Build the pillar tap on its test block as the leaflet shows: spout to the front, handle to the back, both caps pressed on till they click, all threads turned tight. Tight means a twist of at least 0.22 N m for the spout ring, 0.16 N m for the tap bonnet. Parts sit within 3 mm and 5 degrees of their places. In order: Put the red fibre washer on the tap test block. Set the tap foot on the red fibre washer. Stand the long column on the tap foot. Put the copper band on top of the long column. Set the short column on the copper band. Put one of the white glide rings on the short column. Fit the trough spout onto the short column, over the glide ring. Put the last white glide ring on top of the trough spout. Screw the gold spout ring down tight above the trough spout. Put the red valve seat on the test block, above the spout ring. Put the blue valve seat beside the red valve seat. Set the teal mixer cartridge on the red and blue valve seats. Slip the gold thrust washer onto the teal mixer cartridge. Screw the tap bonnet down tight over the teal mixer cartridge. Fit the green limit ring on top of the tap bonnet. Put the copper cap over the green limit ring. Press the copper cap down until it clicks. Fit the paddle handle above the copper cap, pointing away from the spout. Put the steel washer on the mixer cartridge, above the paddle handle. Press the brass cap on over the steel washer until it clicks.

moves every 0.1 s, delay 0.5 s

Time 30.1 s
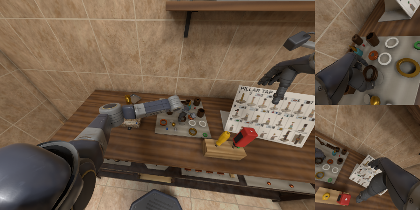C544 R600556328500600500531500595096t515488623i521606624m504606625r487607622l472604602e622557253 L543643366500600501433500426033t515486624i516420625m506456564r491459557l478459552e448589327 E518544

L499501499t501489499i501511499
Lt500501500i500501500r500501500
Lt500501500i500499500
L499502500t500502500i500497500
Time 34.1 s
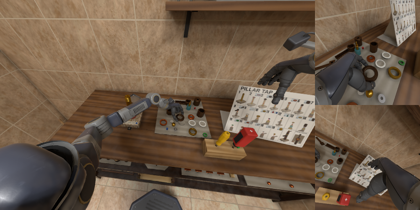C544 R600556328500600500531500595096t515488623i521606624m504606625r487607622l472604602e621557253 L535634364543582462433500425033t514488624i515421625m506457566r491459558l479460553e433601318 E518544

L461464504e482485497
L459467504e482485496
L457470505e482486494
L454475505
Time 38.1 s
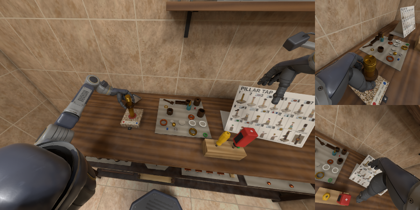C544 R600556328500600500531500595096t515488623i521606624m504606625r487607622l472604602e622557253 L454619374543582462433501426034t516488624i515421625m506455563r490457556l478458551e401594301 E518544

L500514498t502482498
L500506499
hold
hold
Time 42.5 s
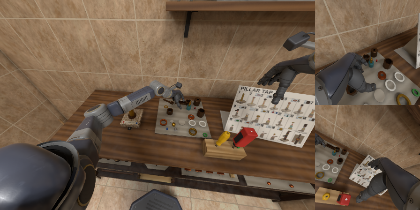C544 R600556328500600500531500595096t515488623i521606624m504606625r487607622l472604602e622557253 L542619378553582478462500407042t515493624i515414626m506457574r490460566l479461559e435589325 E518544

L538511501501495499500e541497496
L531509500501496500500
L522506500500497500500
L511502500
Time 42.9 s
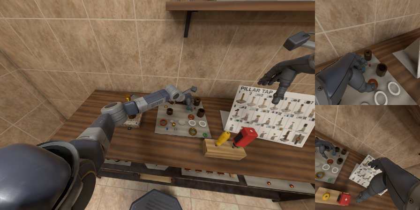C544 R600556328500600500532500595096t515488623i521606624m504606625r487607622l472604602e621557253 L561625378554582482469500405042t515493624i515414626m506457574r490460566l479461559e451588328 E518544

hold
hold
hold
hold
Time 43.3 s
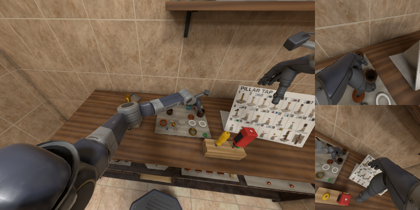C544 R600556328500600500532500595096t515488623i521606624m504606625r487607622l472604602e621557253 L577630379555582485474500403042t515493624i515414626m506457574r490460566l479461559e468587326 E518544

hold
L498500499
L497500500
hold
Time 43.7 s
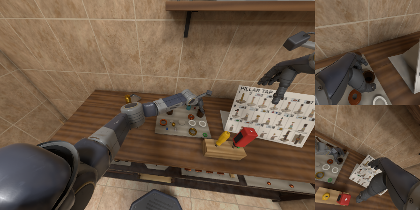C544 R599556328500600500531500595096t515488623i521606624m504606625r487607622l472604602e621557253 L579630379556582485476499403042t515493624i515414626m506457574r490460566l479461559e472586325 E518544

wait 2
L499508498t500496500i500504500
L498516498501501500500
L498519498t500496500i500504500
L499516499
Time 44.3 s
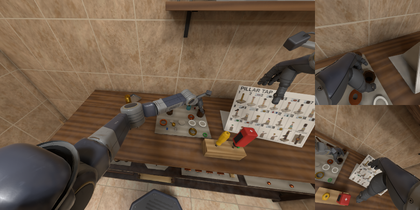C544 R600556328500600500531500595096t515488623i521606624m504606625r487607622l472604602e621557253 L578631379555582486475500403042t515493624i515414626m506457574r490460566l479461559e472586325 E518544

L499509499t501492499i501508499m500500498r500500499l500499499
L499502498t500499500i500502500m500500501r500500501l500499500
Li499498500m500500501r500500501
Li499496500l500500501
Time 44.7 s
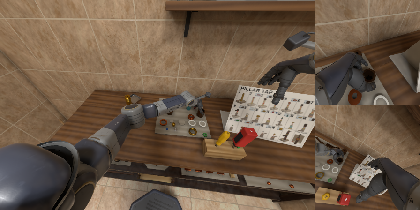C544 R600556328500600500531500595096t515488623i521606624m504606625r487607622l472604602e621557253 L578635379555582486475500403038t515490624i515417626m506457574r490460566l479461559e472588325 E518544

hold
hold
Lt500494500i500505500
hold
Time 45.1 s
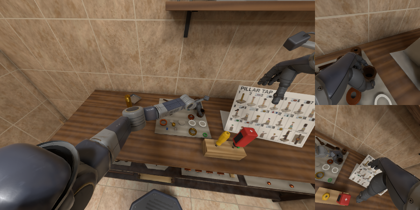C544 R600556328500600500531500595096t515488623i521606624m504606625r487607622l472604602e621557253 L578639379555582486475500403030t515485624i516423625m506457573r490460565l479461559e473590323 E518544

Li500505500
Lt500496500i500505500
Lr500500499
Lt501488498i502513498m500500497r500500497l500500498
Lt502480496i503520496
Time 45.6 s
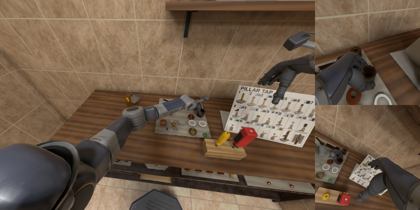C544 R600556328500600500531500595096t515488623i521606624m504606625r487607622l472604602e621557253 L578639379555582486475500403033t515487624i515420625m506457574r490460566l479461560e473590323 E518544

Lt502479495i503521495m500500497r500500497l501500497
Lt501477495i502523495m500500497r500500497
Lt502478495m500500497r500500497l501499498
L497493499m500500497r500500497l500500498
L496483499m500500497r500500497l500500498
L488472499500501500500e485490508
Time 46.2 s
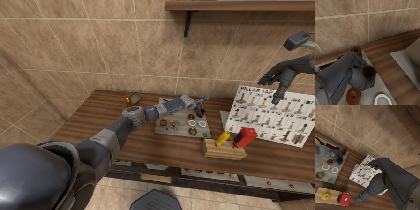C544 R600556328500600500531500595096t515488623i521606624m504606625r487607622l472604602e621557253 L578639379555582486475500403026t515482624i515425625m506456572r490460564l478460558e473590323 E518544

L473465498500502500500t502477495m500500497r500499497l500499498e470490511
L462464497500502500500e460493510
L458465497500502499500e459494507
L457467497500503500500m500499498r499499499l500499498e460495503
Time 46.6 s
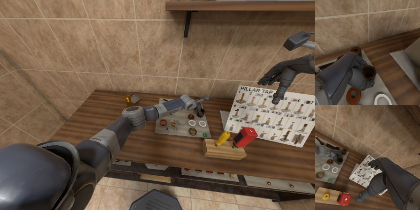C544 R600556328500600500531500595096t515488623i521606624m504606625r487607622l472604602e621557253 L578639379555582486475500403025t515481624i515425626m506456568r490460561l479460555e473590324 E518544

L457467498500503500500e462494501
L458467497499503500500e463491500
L458467497499503500500r500499499e465491498
L457467497500503500500e467492496
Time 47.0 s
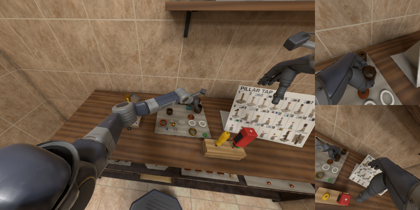C544 R599556327500600500531500595096t515488623i521606624m504606625r487607622l472604602e621557253 L568626379555582485473500404025t514481624i514425626m506456565r491459558l479459553e460587328 E518544

L456467498500503499500e468492494
L455469498499503499500e469493492
L454472497499503500500e471494491
L453475497500504500500e471495489
